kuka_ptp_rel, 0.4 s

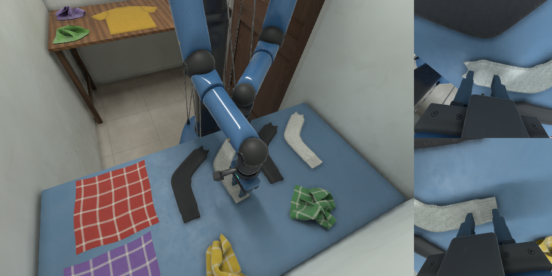R joints -4 21 64 0 -85 -88, 556 -187 788, 0 0 -100, 100 3 0, 37. L joints -49 10 79 0 -89 88, 354 -97 787, 0 0 -100, 64 -77 0, 37. Torso joints 739. Base. Camera 767 -419 1444, -55 26 -79, 40 91 2

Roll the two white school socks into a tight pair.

R: PTP_REL {A1 -0.31, A2 0.48, A3 -3.67, A4 0.00, A5 3.19, A6 0.32}
L: PTP_REL {A1 0.02, A2 0.49, A3 -3.61, A4 0.00, A5 3.11, A6 -0.04}
